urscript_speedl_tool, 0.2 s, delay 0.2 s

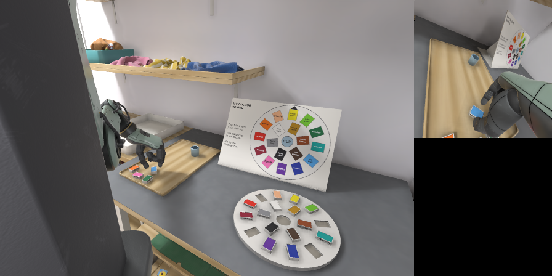R -218 441 740, 0 100 0, 98 0 19, 19, tips 19 30 148, 20 83 150, 8 53 90, -13 48 80. Base. Camera 484, 0 40 91, 100 0 0

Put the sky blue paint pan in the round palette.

speedl(in_tool([0.002, 0.003, 0.056, -0.01, 0.00, -0.02]), a=5)
rq_move(227)
set_thumb([0.000, 0.021, 0.000])
set_index([0.003, -0.027, 0.001])
set_middle([0.000, 0.000, 0.000])
set_ring([0.000, 0.000, 0.000])
set_base([0.000, 0.000, 0.00])
